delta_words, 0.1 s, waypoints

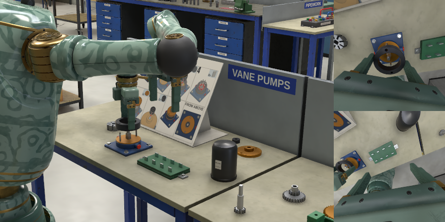R -8 440 1407, 0 100 0, 51 0 -86, 110. L -125 567 1607, -1 100 0, 31 0 -95, 81. Base. Camera 659, 0 31 95, 100 0 0

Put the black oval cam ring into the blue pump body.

R near 1 tipaway 0 L down 1 away 1 tipaway 0 close 10 B500500500
